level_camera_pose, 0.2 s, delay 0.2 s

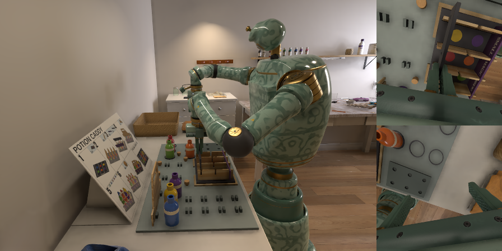R 40 291 1185, 0 100 0, -58 0 81, 110. L 38 385 854, 0 100 0, 100 0 0, 4. Base. Camera 496, -1 30 95, 100 3 0
R510573546500600500442500581110 L510596463500600500600500500004 B500500500

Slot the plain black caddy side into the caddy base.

L510597463500600501600500500000
